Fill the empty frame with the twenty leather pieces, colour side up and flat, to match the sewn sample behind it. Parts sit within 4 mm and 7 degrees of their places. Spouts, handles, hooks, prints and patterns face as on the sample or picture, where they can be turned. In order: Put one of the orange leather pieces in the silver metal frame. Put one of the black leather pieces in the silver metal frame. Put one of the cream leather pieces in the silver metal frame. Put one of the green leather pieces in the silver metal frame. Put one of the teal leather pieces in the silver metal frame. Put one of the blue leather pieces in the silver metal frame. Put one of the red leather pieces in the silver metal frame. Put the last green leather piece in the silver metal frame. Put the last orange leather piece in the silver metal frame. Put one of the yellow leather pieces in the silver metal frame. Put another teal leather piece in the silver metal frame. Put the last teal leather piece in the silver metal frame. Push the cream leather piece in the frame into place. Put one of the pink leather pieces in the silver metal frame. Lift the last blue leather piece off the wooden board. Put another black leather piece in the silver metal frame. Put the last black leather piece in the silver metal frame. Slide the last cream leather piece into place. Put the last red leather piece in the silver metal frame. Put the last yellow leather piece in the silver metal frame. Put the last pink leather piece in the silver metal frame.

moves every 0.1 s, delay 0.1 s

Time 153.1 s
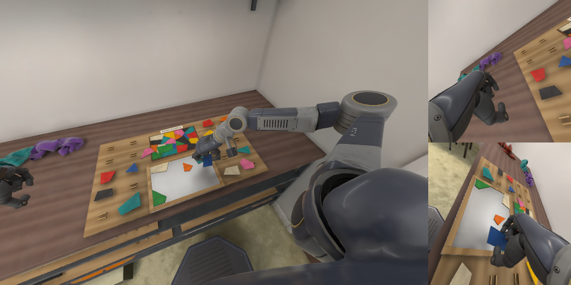C549 R492624333504600501401504491020t516521607i517569607m506543573r490540564l479539558e589555322 L369599289500600500552499415018t516477606i517430607m506456574r490460566l479461560e382553188

R474502481499462500500e459516521
R474503481498462500500e451514520
R475505482498463499500e447513517
R475506482498463499500e444511513
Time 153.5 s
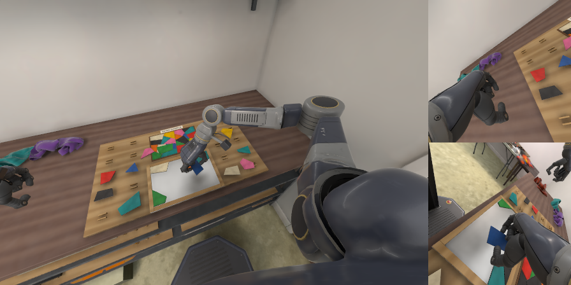C549 R479626324505600500427504432020t516521607i517569607m506543573r490540564l479539558e565564333 L369599289500600500552499415018t516477606i517430607m506456574r490460566l479461560e382553188

R476508482498462499500e440508509
R476509483498463500500e439507504
R479510485498467500500
R484511487499471500500
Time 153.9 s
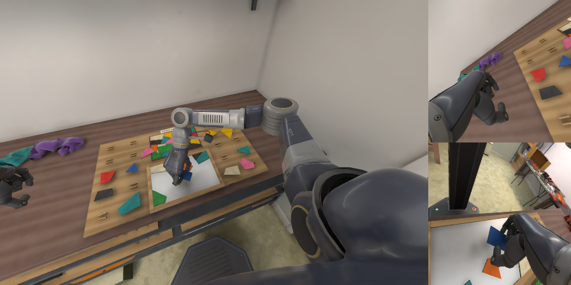C549 R469629317506600500468502405020t516521607i517569607m506543573r490540564l479539558e546566335 L369599289500600500552499415018t516477606i517430607m506456574r490460566l479461560e382553188

R490511492499478500500
R496510496499485500500
R500506498500492500500
R501501499
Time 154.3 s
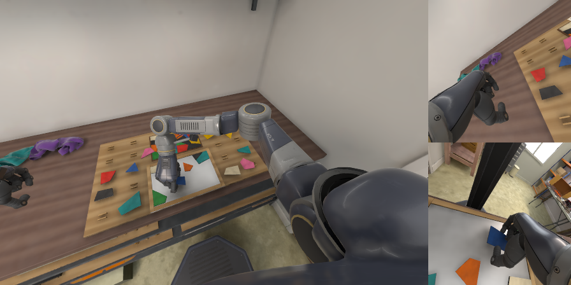C549 R464634314507600500504500400020t516521607i517569607m506543573r490540564l479539558e530570333 L369599289500600500552499415018t516477606i517430607m506456574r490460566l479461560e383553188

hold
hold
R501502500501501499500
R501504501501500498500
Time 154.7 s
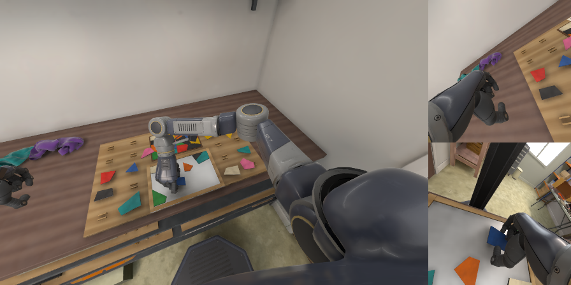C549 R464634314507600501504500400020t516521607i517569607m506543573r490540564l479539558e529570333 L369599289500600500552499415018t516477606i517430607m506456574r490460566l479461560e382553188

R501504500
R501503499e498499499
R501502499e498498500
hold
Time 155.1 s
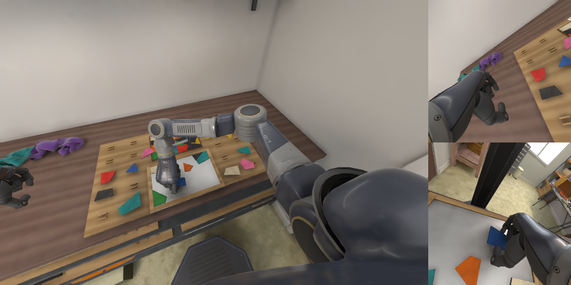C549 R464636314509600501505501400020t516521607i517569607m506543573r490540564l479539558e528570332 L369599289500600500552499415018t516477606i517430607m506456574r490460566l479461560e383553188

hold
Rt500499500i500501500
Rt500497500i500502500
Rt498496500i499504500
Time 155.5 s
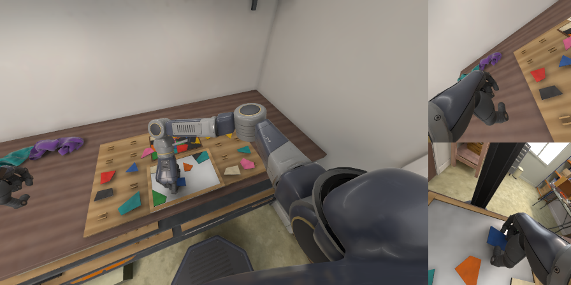C549 R464636314509600501505501400021t516521607i517570607m506543573r490540564l479539558e528570332 L369599289500600500552499415018t516477606i517430607m506456574r490460566l479461560e382553188

Rt499496500i499506500r500500501
Rt500498500m500500501l500500501
Rt501500500
Ri500501500m500500501r500500501
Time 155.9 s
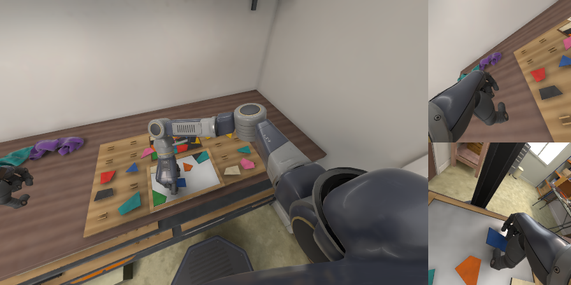C549 R464636314509600501505501400028t516517607i516576608m506543573r490540565l479539559e528570332 L369599289500600500552499415018t516477606i517430607m506456574r490460566l479461560e382553188

R502496500m500500501
R502491501500502500500t499497502i499504503
R503485506500510501500t499495504i499505505
R506481514501518501500
R510481525502525501500e532490506
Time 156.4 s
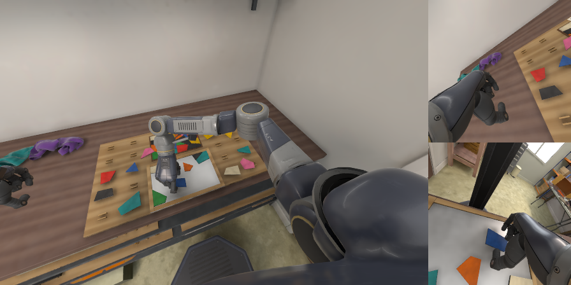C549 R464633315508600501499501400032t515514609i515580611m506543574r490540566l479539559e531568333 L369599289500600500552499415018t516477606i517430607m506456574r490460566l479461560e383553188

R512484533502530502500t500499501e537490505
R513488539502534502500e538493503
R514491542502536502500e539497500
R515492545502536502500e537495498
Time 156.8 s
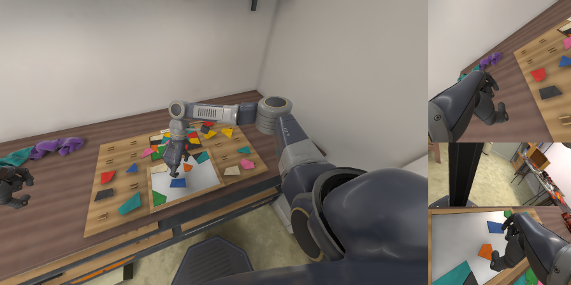C549 R469626331506600500450503414035t515512611i515581612m506543574r490540566l479539559e551564335 L369599289500600500552499415018t516477606i517430607m506456574r490460566l479461560e382553188

R516494545502536502500e535495496
R516496545501536501500e530496495
R515497545501536501500e526498494
R515498545502537502500e524496494
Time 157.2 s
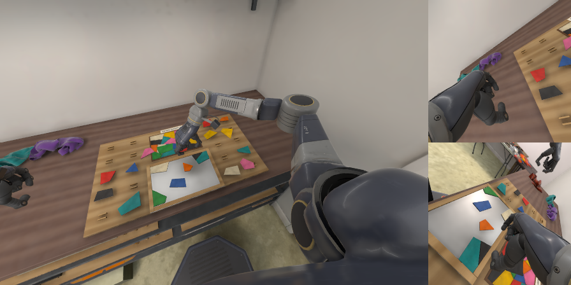C549 R475623351504600499412503453035t515512611i515581612m506543574r490540566l479539559e564562333 L369599289500600500552499415018t516477606i517430607m506456574r490460566l479461560e382553188

R515499545502537502500e519494495
R515500545501536501500e513493496
R515501544500536501500e509490497
R515503544500537502500e504487500
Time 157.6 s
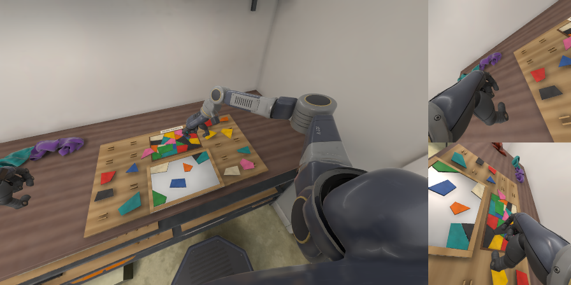C549 R481624372502600499400502508035t515512611i515581612m506543574r490540566l479539559e571560332 L369600289500600500552499415018t516477606i517430607m506456574r490460566l479461560e382554188

R515503545501537502500
R514504544500537501500
R513506543500536501500e483485505
R513508539500533501500e480486505
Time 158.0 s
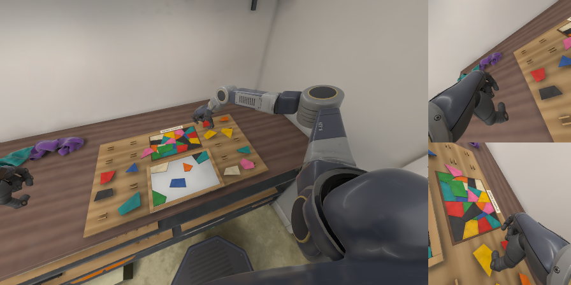C549 R487625392499600498420500560035t515512611i515581612m506543574r490540566l479539559e568553332 L369599289500600500552499415018t516477606i517430607m506456574r490460566l479461560e382553188

R511509532500528501500e479491505
R507510522500521500500e479496505
R504510513500515500500e484499503
R502506505500508500500e490500502
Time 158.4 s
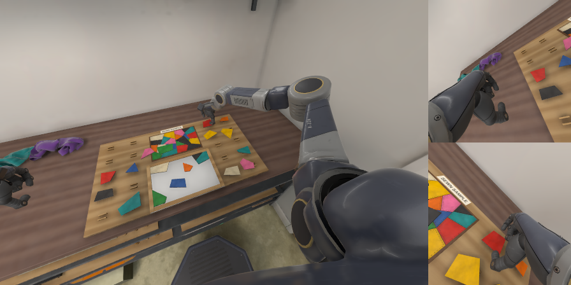C549 R491629404497600499446500584035t515512611i515581612m506543574r490540566l479539559e562551334 L369599289500600500552499415018t516477606i517430607m506456574r490460566l479461560e382553188

R501502500
hold
hold
hold
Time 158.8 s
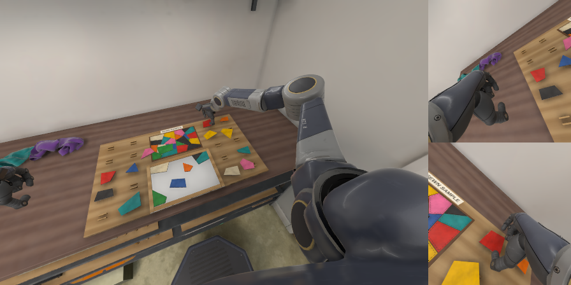C549 R491631405497600499452500588035t515512611i515581612m506543574r490540566l479539559e559550334 L369599289500600500552499415018t516477606i517430607m506456574r490460566l479461560e382553188

hold
R500505499
R500511499
R500514499
R500513499
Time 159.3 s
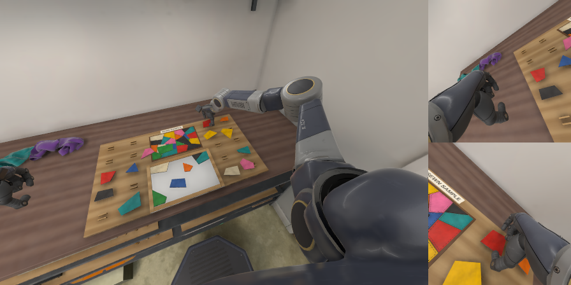C549 R491634405497600499452500588035t515512611i515581612m506543574r490540566l479539559e559553335 L369599289500600500552499415018t516477606i517430607m506456574r490460566l479461560e382553188

R500509499500500501500
R501504499
R501501499
R501500499
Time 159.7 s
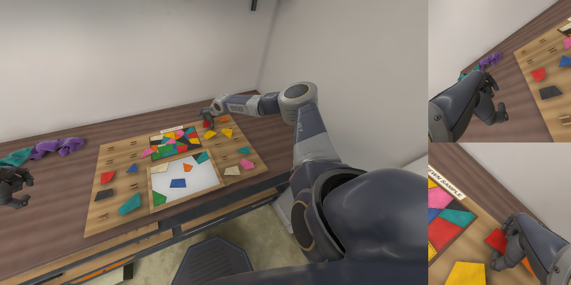C549 R490638405496600498452500587035t515512611i515581612m506543574r490540566l479539559e558555335 L369599289500600500552499415018t516477606i517430607m506456574r490460566l479461560e382553188

Rt500502498i500499498
Rt500504499i500497499m500500499
Rt500502497i500499497m500501500
Rt500503500i500498500m500500499
Rt500499500i500501500m500500501
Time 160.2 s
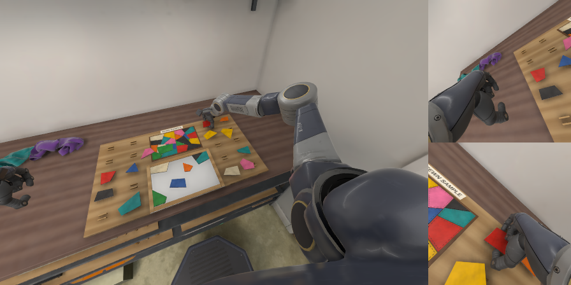C549 R490638405496600498452500588032t515515610i515579611m506544574r490540566l479539559e558555335 L369599289500600500552499415018t516477606i517430607m506456574r490460566l479461560e382553188

Rt500499499i500500499
Rt500498501i500501500
Rt500503500i500496499m500500499r500500499
Rt500500499i500500499m500500499r499500500
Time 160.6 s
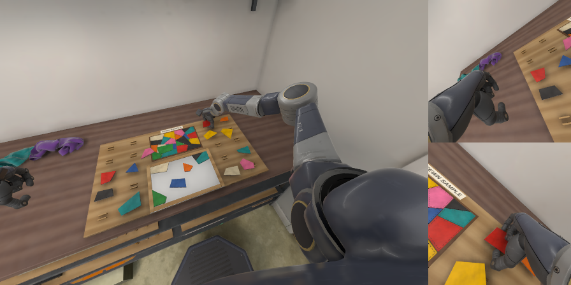C549 R490638405496600498452500588033t515514610i515579610m506544575r490540566l479539559e558555335 L369599289500600500552499415018t516477606i517430607m506456574r490460566l479461560e382553188

hold
R501500499t501499499m500500501r500500501
R501501499t501503498i501497498
Rt501505498i501495498
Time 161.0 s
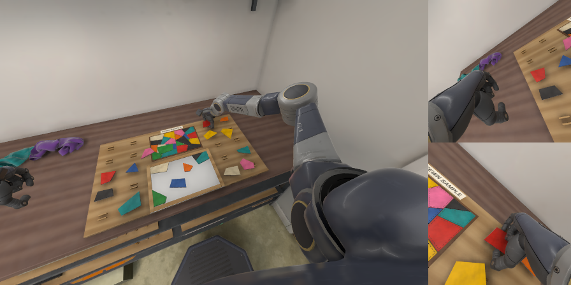C549 R490638405496600498452500588031t516515608i516578608m506544574r490540566l479539559e558556335 L369599289500600500552499415018t516477606i517430607m506456574r490460566l479461560e382553188

Ri501496499
Rt500499501i500501501m500500499r500500499
hold
R501500499t500501499i500498499m500500498l500500499
